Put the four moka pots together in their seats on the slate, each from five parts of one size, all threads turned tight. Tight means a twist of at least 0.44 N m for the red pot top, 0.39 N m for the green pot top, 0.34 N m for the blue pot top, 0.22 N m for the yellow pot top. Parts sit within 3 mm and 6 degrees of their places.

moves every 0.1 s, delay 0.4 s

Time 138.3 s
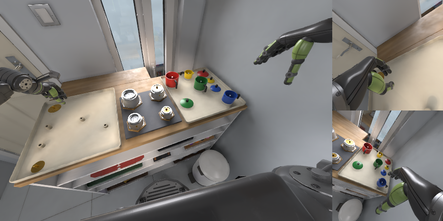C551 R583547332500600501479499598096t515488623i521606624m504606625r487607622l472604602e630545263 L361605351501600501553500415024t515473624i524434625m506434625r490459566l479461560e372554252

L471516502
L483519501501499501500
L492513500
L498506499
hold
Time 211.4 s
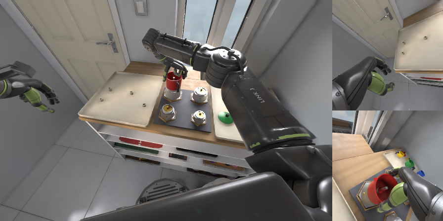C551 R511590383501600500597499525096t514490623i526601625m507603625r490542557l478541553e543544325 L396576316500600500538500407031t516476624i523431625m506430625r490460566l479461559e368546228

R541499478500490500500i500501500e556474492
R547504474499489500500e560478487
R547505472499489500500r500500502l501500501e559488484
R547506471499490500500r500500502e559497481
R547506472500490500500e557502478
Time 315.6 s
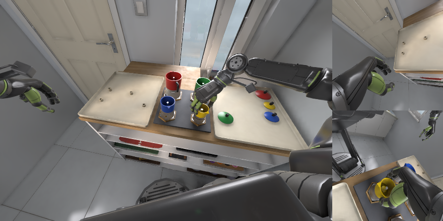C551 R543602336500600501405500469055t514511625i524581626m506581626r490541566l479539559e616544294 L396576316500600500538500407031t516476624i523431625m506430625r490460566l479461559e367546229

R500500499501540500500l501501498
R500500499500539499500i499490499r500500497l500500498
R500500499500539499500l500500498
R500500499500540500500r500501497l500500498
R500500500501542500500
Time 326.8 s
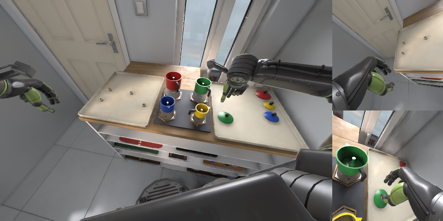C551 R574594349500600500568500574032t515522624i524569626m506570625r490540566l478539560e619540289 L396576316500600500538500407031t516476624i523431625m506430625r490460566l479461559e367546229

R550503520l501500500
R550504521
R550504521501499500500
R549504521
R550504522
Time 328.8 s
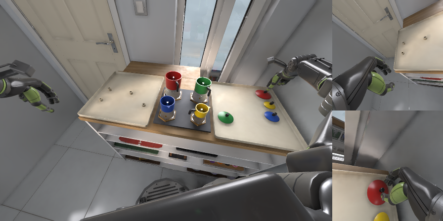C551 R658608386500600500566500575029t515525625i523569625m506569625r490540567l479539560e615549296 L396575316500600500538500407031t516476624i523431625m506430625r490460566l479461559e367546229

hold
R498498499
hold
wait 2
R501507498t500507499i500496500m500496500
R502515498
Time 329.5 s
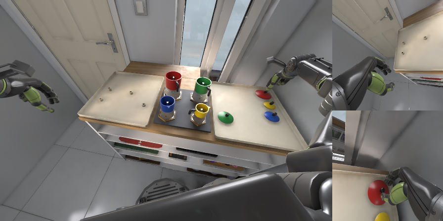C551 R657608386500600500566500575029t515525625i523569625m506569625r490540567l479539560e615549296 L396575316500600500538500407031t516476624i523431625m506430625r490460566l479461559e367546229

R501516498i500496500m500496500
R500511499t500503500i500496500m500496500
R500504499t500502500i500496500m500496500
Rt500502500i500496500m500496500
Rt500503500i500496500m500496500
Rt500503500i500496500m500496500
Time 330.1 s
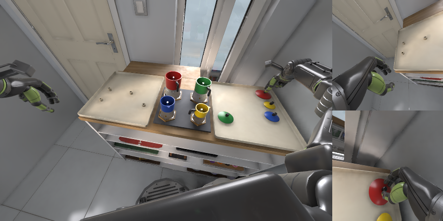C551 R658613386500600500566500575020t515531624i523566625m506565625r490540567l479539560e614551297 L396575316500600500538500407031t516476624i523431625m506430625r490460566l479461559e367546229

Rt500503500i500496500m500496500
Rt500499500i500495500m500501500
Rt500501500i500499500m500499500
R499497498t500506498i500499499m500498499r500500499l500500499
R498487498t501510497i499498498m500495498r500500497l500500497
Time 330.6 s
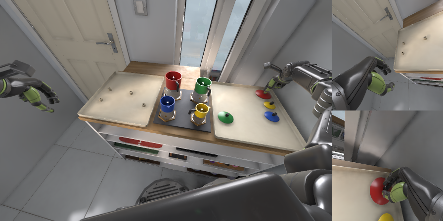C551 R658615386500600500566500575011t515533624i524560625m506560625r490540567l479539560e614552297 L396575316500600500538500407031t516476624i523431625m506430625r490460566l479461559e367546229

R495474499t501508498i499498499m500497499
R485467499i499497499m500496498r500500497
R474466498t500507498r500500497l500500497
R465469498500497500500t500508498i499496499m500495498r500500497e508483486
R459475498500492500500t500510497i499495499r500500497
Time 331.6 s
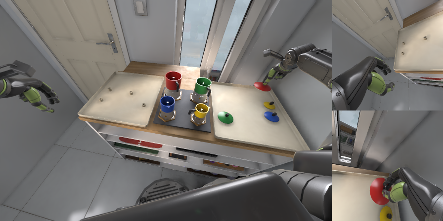C551 R641597385500600500560499580009t515535624i523558625m507559625r490540560l479539554e620544288 L396576316500600500538500407031t516476624i523431625m506430625r490460566l479461559e367546229

R448485499500490500500r499501499l500501499e496491504
R448485499500490500500
R448484499500490501500
R448485498500490501500t500510497r500502499
R449485498500490500500
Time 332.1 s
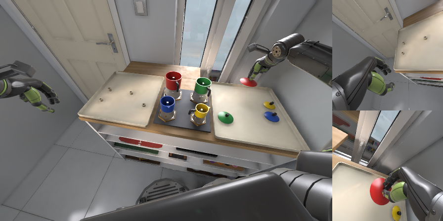C551 R616590385500600500543500590008t516535624i523558625m506558625r491541557l479540552e620542287 L396576316500600500538500407031t516476624i523431625m506430625r490460566l479461559e367546229

R449485498499490500500e487488514
R448485499499490501500e485486515
R449486499500490501500e484487516
R448485499500490500500
R449486498500490500500
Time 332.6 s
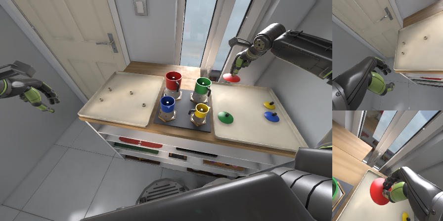C551 R588583385500600500525500597008t515535624i523558625m506558625r490543556l478541551e617538292 L396576316500600500538500407031t516476624i523431625m506430625r490460566l479461559e367546229

R449486498500490501500
R449485498500490501500e476487517
R449485499500490500500e474486516
R449485499500489500500e473489516
R450487499500488501500e472491516
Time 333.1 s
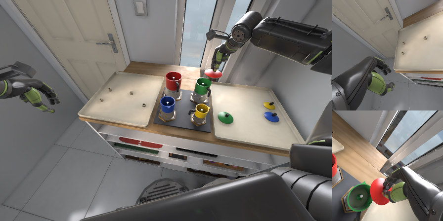C551 R560576385500600500507500600008t515535624i523558625m506558625r490543556l478541551e607531301 L396576316500600500538500407031t516476624i523431625m506430625r490460566l479461559e367546229

R454489499500486501500
R458493499500486501500
R460499499500491501500
R463506498
R472513498
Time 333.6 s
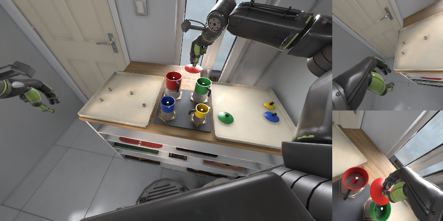C551 R532568384500600499486501599008t515535624i523558625m506558625r490543556l478541551e593525310 L396576316500600500538500407031t516476624i523431625m506430625r490460566l479461559e367546229

R484518499501500500500e488503506
R495516500
R500508499
R502504499
hold
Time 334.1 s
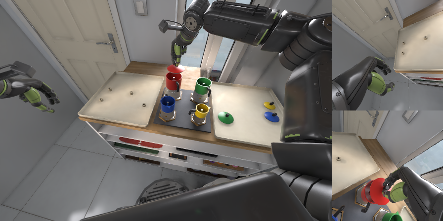C551 R511570384499600499473501596008t515535624i523558625m506558625r490543556l478541551e581525316 L396576316500600500538500407031t516476624i523431625m506430625r490460566l479461559e367546228

R501500499
hold
hold
hold
hold
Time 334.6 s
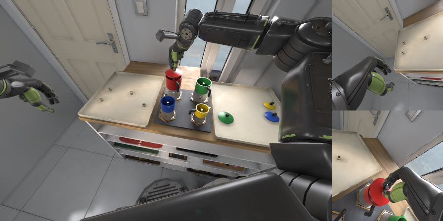C551 R509575384499600499473500596008t515535624i523558625m506558625r490543556l478541551e580526317 L396576316500600500538500407031t516476624i523431625m506430625r490460566l479461559e367546228

R502499499
R503499499
R503499499
hold
R502499499
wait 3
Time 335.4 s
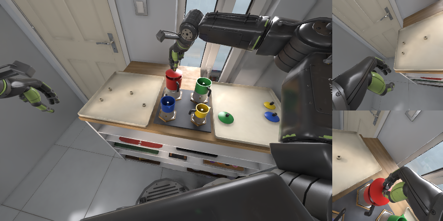C551 R510575384499600499473500596008t515535624i523558625m506558625r490543556l478541551e580526317 L396576316500600500538500407031t516476624i523431625m506430625r490460566l479461559e367546228

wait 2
R502500497502500501500
R502502495504500502500
R502503496504500502500t499509497i499495498m500494497
R501503498
R502504499
R501504499
R501504500
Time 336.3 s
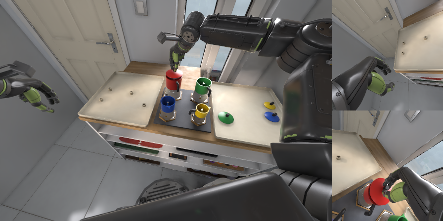C551 R510576383498600502473497596008t515535624i523558625m506558625r490543556l478541551e583527316 L396576316500600500538500407031t516476624i523431625m506430625r490460566l479461559e367546228

R501502499
R501501499
R501500499
hold
hold
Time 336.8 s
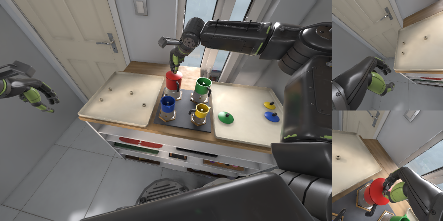C551 R510579383497600504472496596008t514534624i523557625m506558625r490543556l478541551e584528316 L396576316500600500538500407031t516476624i523431625m506430625r490460566l479461559e367546228

Rt501505499i500498500m500497499
R501499499500499500500t501500500i500499500m500499500
Rt500498500i500502500m500502500
R501499499t500496500i500504500m500504500
R501498499t500491500i500511500m500511500r500499502l500499502
R501495499i500510500r500500504l501497503
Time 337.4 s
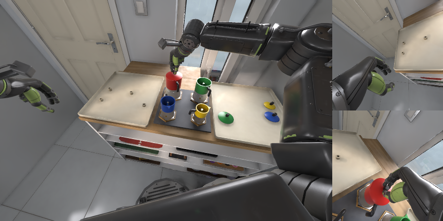C551 R510579383497600504472496596008t514534624i523557625m506558625r490543556l478541551e583528316 L396576316500600500538500407031t516476624i523431625m506430625r490460566l479461559e367546228

R502486499t500495500r500499504l500498505
R504479498r500497504l500499503
R512481495r500498504l500500502e508491493
R523489492r500498504l501500502
R535498488499504500500r500500502
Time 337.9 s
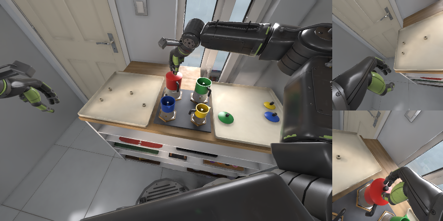C551 R510579383497600504472496596026t515526624i523566625m506567625r490542558l478540553e584528316 L396576316500600500538500407031t516476624i523431625m506430625r490460566l479461559e367546228

R545505486499509500500r500500502l501500502
R550509484500509500500r500500502l500500502
R551512484500508500500r500500502e536510476
R550512484499508500500e533510475
R549511484499507499500l500500501
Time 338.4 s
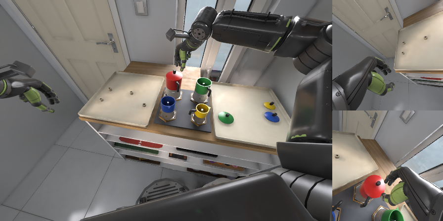C551 R519572380497600503474496596030t515524624i523569625m506570626r490540564l479539557e591526311 L396576316500600500538500407031t516476624i523431625m506430625r490460566l479461559e367546228

R549511483499507499500
R549511483499507499500
R549511484499507500500
R549512484500507500500
R549512483500507499500
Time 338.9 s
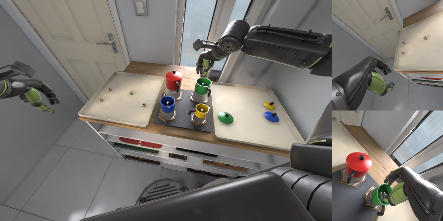C551 R546579372498600503489497599030t515524624i523569625m506570626r490540566l479539559e610532298 L396576316500600500538500407031t516476624i523431625m506430625r490460566l479461559e367546229

R549511483499508499500
R549511484499508500500
R549511484499507500500
R548511484499507499500
R548511484500507499500
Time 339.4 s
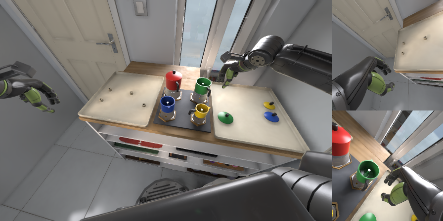C551 R572585364499600503503497600030t515524624i523569625m506570626r490540566l478539560e624543281 L396576316500600500538500407031t516476624i523431625m506430625r490460566l479461559e367546229

R549511483500507500500e505521468
R549511483499507500500e503522472
R548511484499507500500
R548511484500507499500
R548511484500508499500
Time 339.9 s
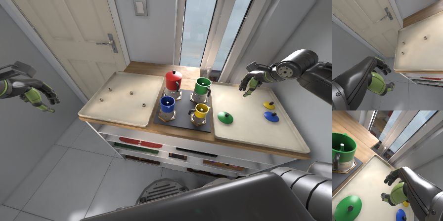C551 R599592356500600502517498599030t515524624i523569625m506570626r490540566l478539560e631554263 L396576316500600500538500407031t516476624i523431625m506430625r490460566l479461559e367546229

R548511484500508499500
R546513485499508500500e498512486
R541515486499507500500e498510488
R529518490500505499500e499505492
R517518494e499503493
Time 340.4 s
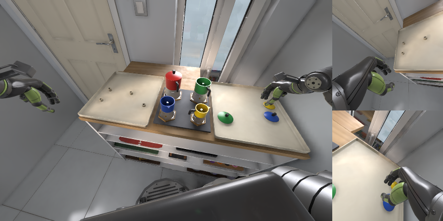C551 R626599347500600501530499595030t515524624i523569625m506570626r490540566l478539560e631563249 L396576316500600500538500407031t516476624i523431625m506430625r490460566l479461559e367546229

R507512497
R502505500500500500500
hold
hold
hold
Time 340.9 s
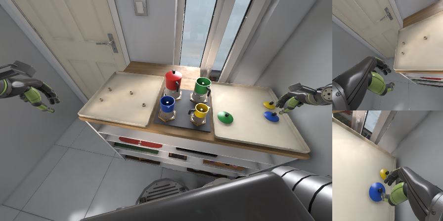C551 R645608341500600500540500592030t515524624i523569625m506570626r490540566l478539560e631567243 L396576316500600500538500407031t516476624i523431625m506430625r490460566l479461559e367546229

hold
R498499499
R497499500
R497499500
hold
hold
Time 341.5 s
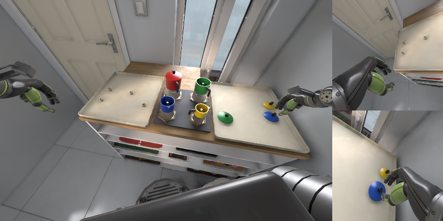C551 R645610341500600500540500592030t515524624i523569625m506570626r490540566l478539560e631567243 L396576316500600500538500407031t516476624i523431625m506430625r490460566l479461559e367546229

hold
R499508501t500505500i500496500m501495500
R498517501
R498517501t500505500i500495500m500494500
R499511501t500504500i500495500m500494500
R500505500t500504500i500495500m500494500
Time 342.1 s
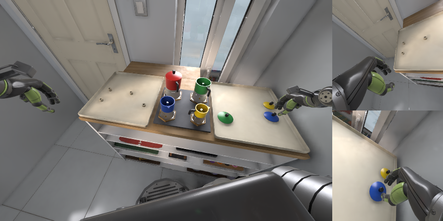C551 R645610341500600500540500592030t515524624i523569625m506570626r490540566l478539560e631567243 L396576316500600500538500407031t516476624i523431625m506430625r490460566l479461559e367546229

Rt500504500i500495500m500494500
Rt500504500i500495500m500494500
Rt500505500i500495500m500494500
R499499500t500499500m500499499
Rt501505498i500498499m500497498r500500499
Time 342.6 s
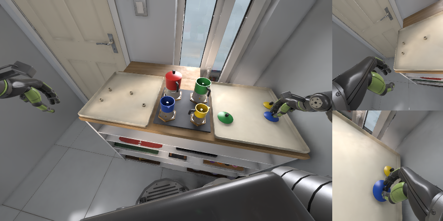C551 R644617342500600500540500592015t515531624i523562625m507561626r490540566l478539560e631567243 L396576316500600500538500407031t516476624i523431625m506430625r490460566l479461559e367546229

Rt501510497i499497498m499496497r500500498l501501498
R499497499t501512496r500500497
R498487499t501509498r500500497l501501497
R494477500r500500497e500501501
R482473500t500507498r500500497l500500498e500501501
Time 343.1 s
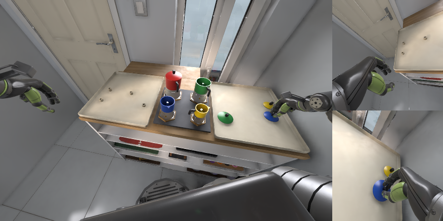C551 R644617342500600500540500592010t515532625i524557626m507557626r490540566l478539560e631567243 L396576316500600500538500407031t516476624i523431625m506430625r490460566l479461559e367546229

R470473500500499500500r500500497l500500498e500500502
R461477501500494500500e500500504
R455482501500488500500t500508497i499495498r500500497l500501498
R451487500500487500500t500507498i500496499l500501498
R448488501500489500500t500508498r500501498l500501498
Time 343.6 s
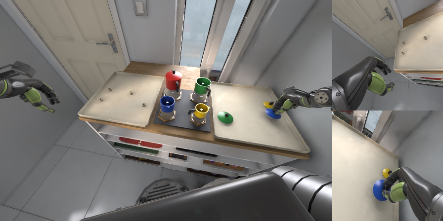C551 R641609342500600500540500592008t515534624i523558625m506556625r490540562l479540556e631567243 L396576316500600500538500407031t516476624i523431625m506430625r490460566l479461559e367546229

R447488501500491500500t500509498i499495499r500501498l500501498
R448488501499491500500t500510497i499495498m500495498e501493518
R448488501499490500500t500511497r499501499
R448487501500490501500i499495498l500500499
R448488500500491501500t501509497r500502499
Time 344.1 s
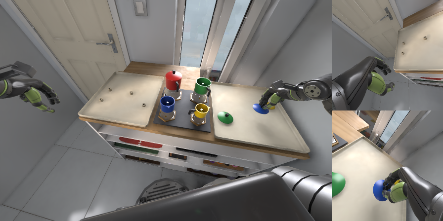C551 R616600342501600501523499597008t515534624i524558625m506556625r490540558l478541553e631565246 L396576316500600500538500407031t516476624i523431625m506430625r490460566l479461559e367546229

R447487501500491500500t500508498i499496499
R447487501500491500500t500507498m500496499
R447488501500491500500
R448488501500490501500r499500500
R448487501500490501500m500496498
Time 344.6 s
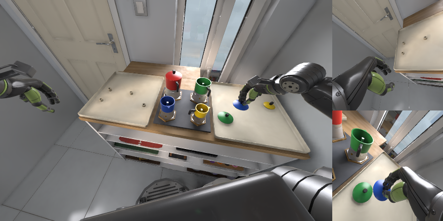C551 R588594343500600500506500600008t515534624i524558625m506557625r490542556l478542551e631559257 L396576316500600500538500407031t516476624i523431625m506430625r490460566l479461559e367546229

R448488500500491500500e482471538
R448488501500491500500e478469538
R448487501500491501500e473471537
R447487500500491501500e472474535
R448487500500490500500e468474533
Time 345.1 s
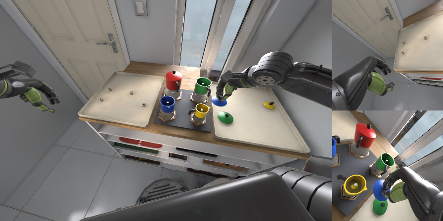C551 R560588343500600500488500599008t515534624i524558625m506557626r490543556l478542551e626546276 L396576316500600500538500407031t516476624i523431625m506430625r490460566l479461559e367546229

R449488500500490500500
R448488500501489501500
R450489500500488501500
R455494500500490501500t501509497i499495498
R461500500500493501500e467491519
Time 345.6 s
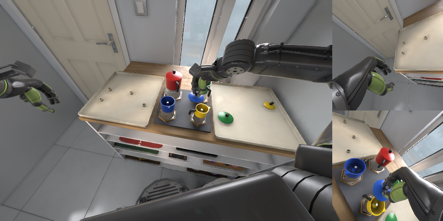C551 R531582344501600500471501596008t515534624i524558625m506557626r490543556l478542551e611530296 L396576316500600500538500407031t516476624i523431625m506430625r490460566l479461559e367546229

R473509500
R484514500t500507498i499496499
R494513499
R499508499
R502504499
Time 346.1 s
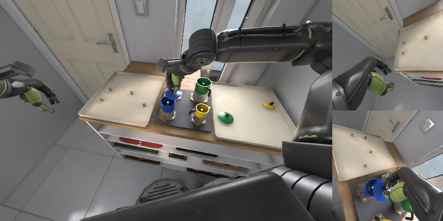C551 R505578344500600499454501589008t515534624i524558625m506556626r490543556l478542551e593523309 L396576316500600500538500407031t516476624i523431625m506430625r490460566l479461559e367546229

R502502499
hold
hold
hold
hold
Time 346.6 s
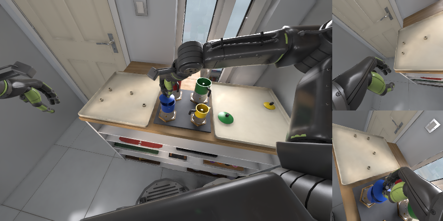C551 R501584344500600500453500588008t515534624i524558625m506556626r490543556l478542551e588525313 L396576316500600500538500407031t516476624i523431625m506430625r490460566l479461559e367546229

hold
R503499499
hold
hold
hold
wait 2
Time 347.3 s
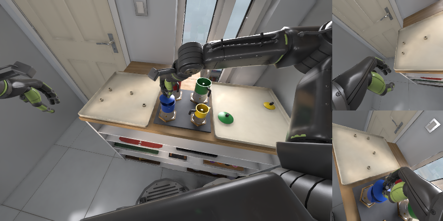C551 R501585344500600500454500589008t515534624i524558625m506556626r490543556l478542551e589525313 L396576316500600500538500407031t516476624i523431625m506430625r490460566l479461559e367546229

R502499499
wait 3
R503501498502500501500
R504502496503500502500
R504504496502500502500
R502505498
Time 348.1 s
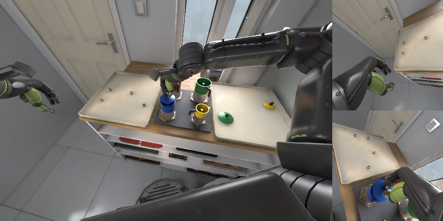C551 R501585344500600500453500589008t515534624i524558625m506556626r490543556l478542551e589525312 L396576316500600500538500407031t516476624i523431625m506430625r490460566l479461559e367546229

R501505500
R501505499
R501504499
R501502499
R501501499
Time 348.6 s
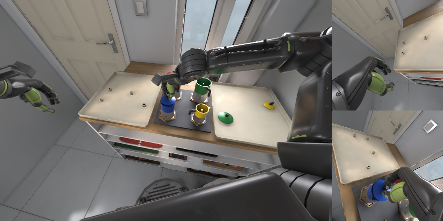C551 R502587343498600503454497588008t515534624i524558625m506556626r490543556l478542551e591527312 L396576316500600500538500407031t516476624i523431625m506430625r490460566l479461559e367546229

R501501499
hold
hold
R501499499500499500500t500504499i499498499m500498499
Rt501500500i500500501m500499500
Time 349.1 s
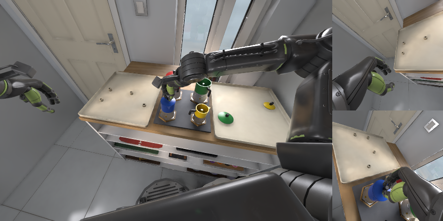C551 R502589343498600502453497588008t515534624i524558625m506556626r490543556l478542551e591528313 L396576316500600500538500407031t516476624i523431625m506430625r490460566l479461559e367546229

Rt500498500i500502500m500502500
Rt500496500i500504500m500504500
R501498500t500490500i500512500m500514500r500499502l500499501
R501495500t500491500i500510500m500512500r501497503l501497503
R502486499t500496500m500508500r500498506l501498505
R505478498i500501500r500499504l501499503e504489493
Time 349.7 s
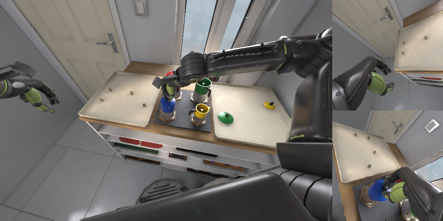C551 R502589343498600502453497588011t515532624i524559626m506557626r490543556l478542551e591528313 L396576316500600500538500407031t516476624i523431625m506430625r490460566l479461559e367546229

R515480498t500501500r500500503l500500502e513491488
R527488498500501500500r500500502l500500502
R541500497500506500500r500500502
R550510497500510500500r500500502
R554514497499510499500r500500502l501500502
